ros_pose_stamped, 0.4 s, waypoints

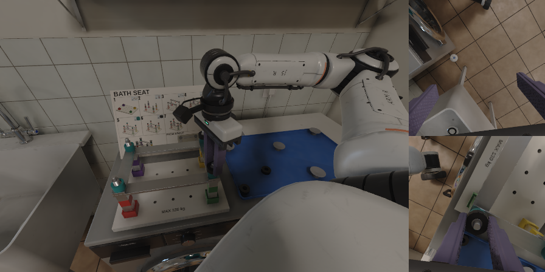R 326 -299 183, 0 0 -100, 96 -28 0, 34. L 400 240 286, 0 0 -100, -48 88 0, 128. Base. Head -46 37. Camera 131 -62 520, 56 -57 -60, -72 -70 0
right_pose: {position: {x: 0.3257, y: -0.2989, z: 0.1834}, orientation: {x: 0.799, y: 0.601, z: 0.002, w: 0.001}}
right_gripper: {position: 0.0337}
left_pose: {position: {x: 0.4002, y: 0.2395, z: 0.2858}, orientation: {x: 0.249, y: -0.969, z: 0.001, w: 0.001}}
left_gripper: {position: 0.1280}
base: {forward: 0.0000, left: 0.0000, turn_left: 0.000}
head: {pan: -0.799, tilt: 0.648}

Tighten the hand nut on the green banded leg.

right_pose: {position: {x: 0.3257, y: -0.2989, z: 0.1834}, orientation: {x: 0.976, y: 0.219, z: 0.000, w: -0.004}}
right_gripper: {position: 0.0297}
left_pose: {position: {x: 0.4004, y: 0.2396, z: 0.2852}, orientation: {x: 0.249, y: -0.969, z: 0.001, w: 0.001}}
head: {pan: -0.796, tilt: 0.649}
